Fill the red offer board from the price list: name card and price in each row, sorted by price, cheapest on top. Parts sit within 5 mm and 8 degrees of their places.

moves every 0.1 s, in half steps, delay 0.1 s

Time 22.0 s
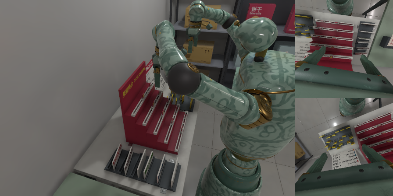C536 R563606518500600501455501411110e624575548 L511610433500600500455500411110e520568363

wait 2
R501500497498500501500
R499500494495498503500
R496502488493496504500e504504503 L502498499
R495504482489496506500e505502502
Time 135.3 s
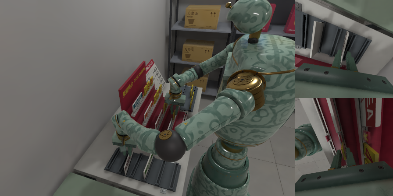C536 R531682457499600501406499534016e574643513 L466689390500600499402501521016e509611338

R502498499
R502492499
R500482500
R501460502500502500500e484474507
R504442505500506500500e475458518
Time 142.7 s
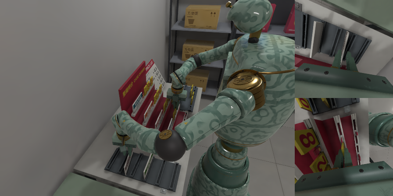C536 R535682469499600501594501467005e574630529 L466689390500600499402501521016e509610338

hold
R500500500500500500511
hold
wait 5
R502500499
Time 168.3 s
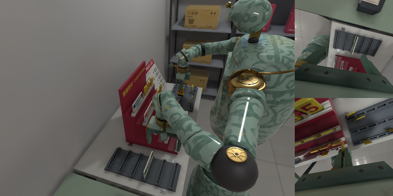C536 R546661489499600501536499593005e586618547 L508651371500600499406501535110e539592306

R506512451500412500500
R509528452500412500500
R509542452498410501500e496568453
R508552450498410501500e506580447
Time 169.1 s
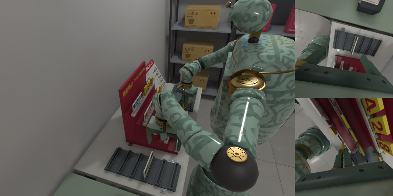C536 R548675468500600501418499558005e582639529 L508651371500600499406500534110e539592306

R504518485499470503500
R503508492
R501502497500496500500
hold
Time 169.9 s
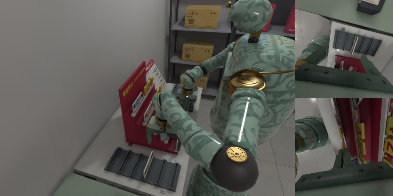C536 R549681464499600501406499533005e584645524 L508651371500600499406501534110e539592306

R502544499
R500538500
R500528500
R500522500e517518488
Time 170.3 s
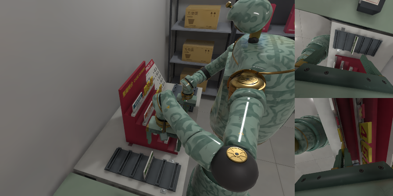C536 R549689464499600501406499533005e590651521 L508651371500600499406501534110e539592306

R502520499e515516489
R500514500e510510493
R500508500e506504495
hold
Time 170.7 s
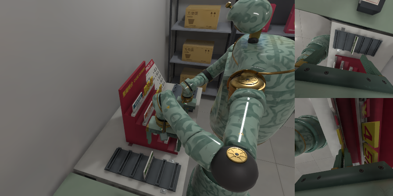C536 R549694464499600501406499533005e593654519 L508651371500600499406500535110e539592306

hold
hold
R502500499500500500511
hold
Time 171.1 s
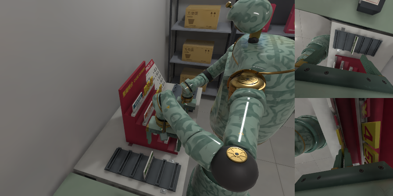C536 R549694464499600501406499533005e593654519 L508651371500600499406501534110e539592306

hold
hold
R501496502
R501488502
R501470502500502500500
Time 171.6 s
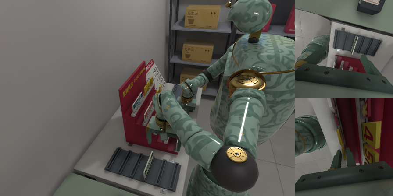C536 R549694464499600501406499533016e593654519 L508651371500600499406501534110e539592306

R502448504500504500500
R505440515500516500500
R511446534501536497500
R519466557501556497500e511464557
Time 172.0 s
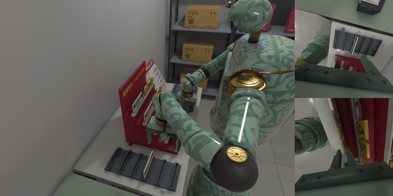C536 R550685465499600501408498538016e588648524 L508651371500600499406501534110e539592306

R527488573500574500500e546478562
R530504581500586500500e566484562
R530508585500588500500e573482559
R530510585500588500500e578480555
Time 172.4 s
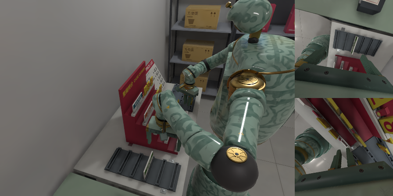C536 R555681479499600501439499579016e596642537 L508651371500600500406500534110e539592306

R530510585499588498500e577476548
R529508583499586498500e576472542
R529508583502586499500e577468538
R530510585502586499500e577464533
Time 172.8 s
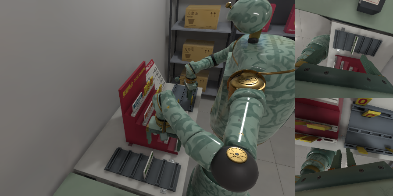C536 R561683498500600500500500600016e613637548 L508651371500600500406500534110e539592306

R530510585502586499500
R530508585500586500500
R529508583500588500500
R529508583502588499500
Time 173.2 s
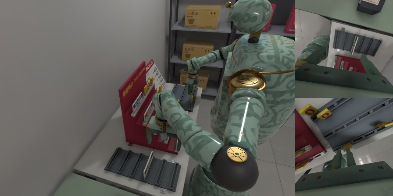C536 R568685516500600500561500579016e629628554 L508651371500600500406501534110e539592306

R529508583502586499500
R530508585500586500500
R530508585500586500500
R528508582502584499500
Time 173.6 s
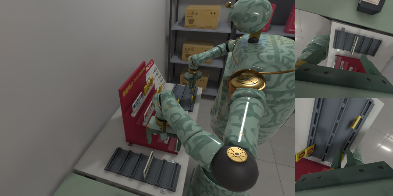C536 R574687534500600500597500525016e641617558 L508651371500600500406501534110e539592306

R526508576502578499500
R521506561500562500500
R514502540500542500500
R507500521500522500500
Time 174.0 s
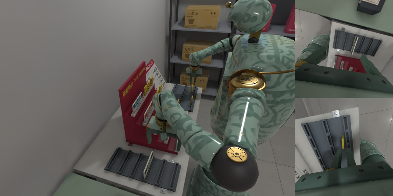C536 R580688550500600500595500469016e647608559 L508651371500600499406501534110e539592306

R503500507500508500500
hold
R502500499
hold
R500508500502500499500
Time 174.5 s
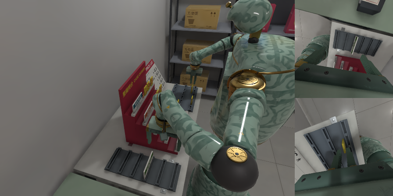C536 R581689553500600500591500459016e648607559 L508651371500600499406501534110e539592306

R500522500502502499500
R500532500500502500500
R500534500
R500530500
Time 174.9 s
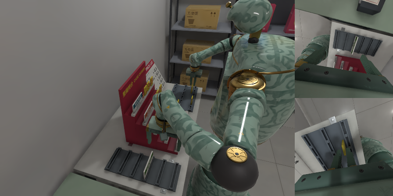C536 R581693553501600501591499458016e647610558 L508651371500600499406501535110e539592306

R500520500
R499512498
hold
R502502499500500500484
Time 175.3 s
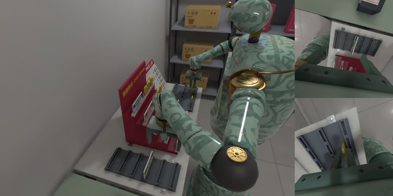C536 R581698553501600501591500458016e646613558 L508651371500600499406500534110e539592306

hold
hold
hold
R500496500
R500492500
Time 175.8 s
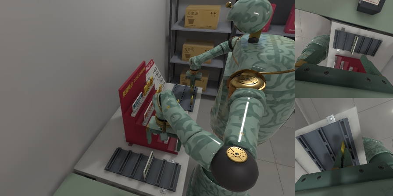C536 R581698553501600501591500458005e646613558 L508651371500600499406501534110e539592306

R500476500
R499452498500498500500
R497436488500486500500
R493432475500468500500
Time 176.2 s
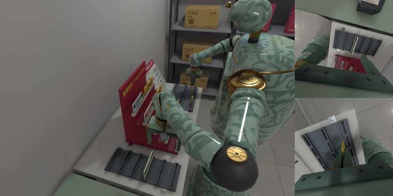C536 R581691553501600501592500460005e647610558 L508651371500600499406501534110e539592306

R487444457500448500500
R480460441500428500500
R476472432500416500500
R475476430498414501500
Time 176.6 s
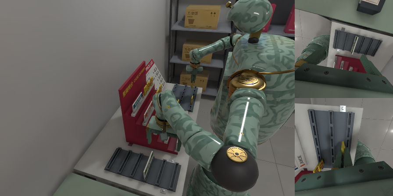C536 R577680543500600501600500503005e646607559 L508651371500600499406501534110e539592306

R476480428497412499500
R476480428500412500500
R477484429500412500500
R477492429500412500500
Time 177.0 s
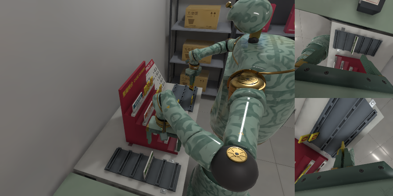C536 R572675527500600501577499564005e638616558 L508651371500600499406501535110e539592306

R476500428500412500500
R476504428498412501500
R476506428498412501500e441552472
R477508429500412500500e439552468
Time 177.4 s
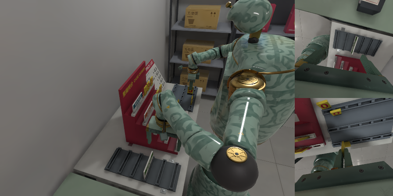C536 R566675512500600501521499598005e625626555 L508651371500600499406501535110e539592306

R477510429500412500500e438546465
R477510429498412501500e439540462
R477510429498412501500e441538459
R476510428501412502500e442536454
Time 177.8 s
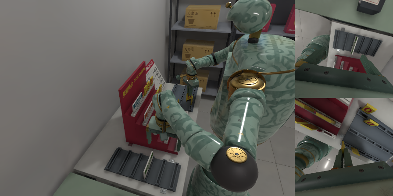C536 R561678496500600500456500590005e612636548 L508651371500600499406501535110e539592306

R477508429501416502500e444534451
R479508435498420501500e453530451
R483508448498436501500e466524459
R489504466500458500500e478516471
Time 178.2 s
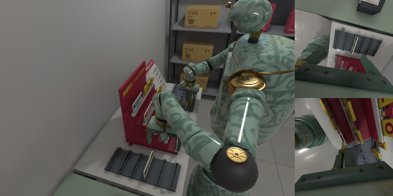C536 R556680482499600500412499547005e600644537 L508651371500600499406501534110e539592306

R494502483500478500500
R499500494
R502500499500498500500
hold
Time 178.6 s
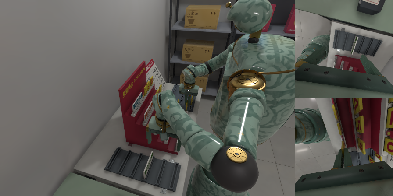C536 R555680478499600501406499534005e597646533 L508651371500600499406501534110e539592306

hold
R500508500
R500522500
R502536499
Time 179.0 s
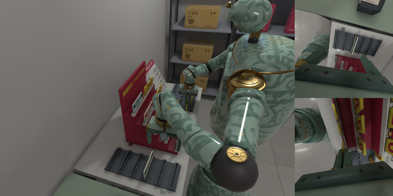C536 R555682478500600501406499534005e597646533 L508651371500600499406501534110e539592306

R502544499
R500538500
R500530500
R501522502
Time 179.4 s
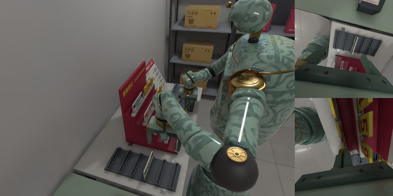C536 R555690478500600501406500534005e603652529 L508651371500600499406501534110e539592306

R502518499
R500512500
R500508500
hold
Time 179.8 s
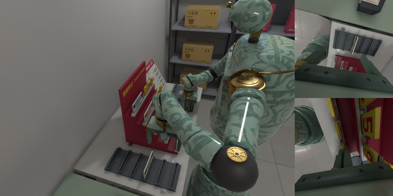C536 R555694478499600501406499534005e605654527 L508651371500600499406500534110e539592306

hold
hold
R500500500500500500511
hold
hold
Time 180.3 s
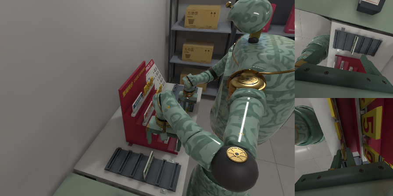C536 R555694478500600501406499534016e606654527 L508651371500600499406501534110e539592306

hold
R502494499e501502497
R502488499
R501470502
R500442504500502500500
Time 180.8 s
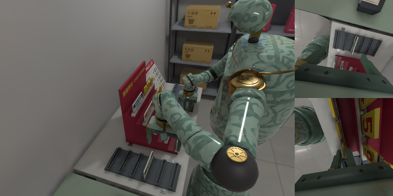C536 R555692478500600501406499534016e606654527 L508651371500600499406500534110e539592306

R503422516500516500500
R509418538500536500500
R513424562499556498500e496426572
R518436582499574498500e525426574
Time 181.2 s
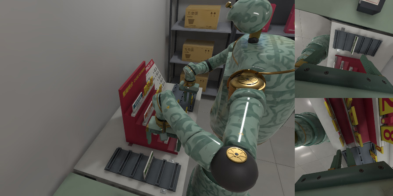C536 R556676484499600501413498550016e599643537 L508651371500600500406501535110e539592306

R520444592499586498540e548426572
R520446596499590498540e560424565
R521446598502590499540e566424558
R520446596502590499540e568424548
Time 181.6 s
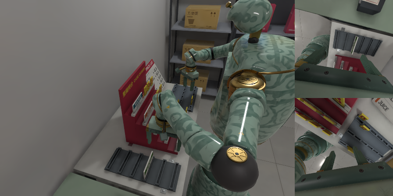C536 R560664504499600500460499592067e608628552 L508651371500600500406500534110e539592306

R518448593500586500540e568430537
R517452585500580500514
R513464567499562498500
R508476542499538498500
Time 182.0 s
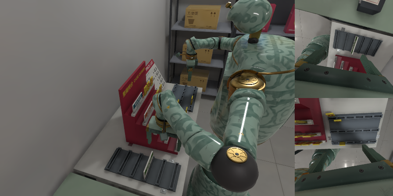C536 R564654523499600501521500598110e622613560 L508651371500600499406501535110e539592306

R506488522502518499500
R502496508502506499500
hold
hold
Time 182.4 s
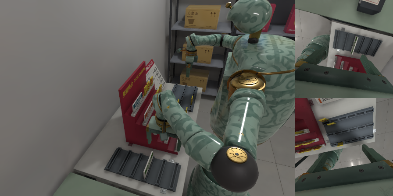C536 R564651527500600501534499594110e627608562 L508651371500600499406500534110e539592306

hold
hold
hold
hold
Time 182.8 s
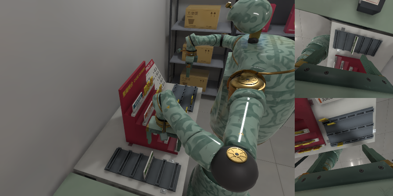C536 R564651527500600501533499594110e626608561 L508651371500600499406500534110e539592306

hold
hold
hold
hold
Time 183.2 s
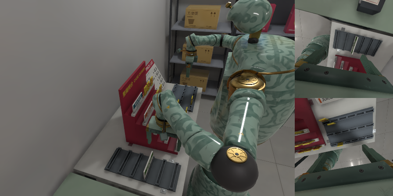C536 R564651527500600501533499594110e626608561 L508651371500600499406501535110e539592306

done
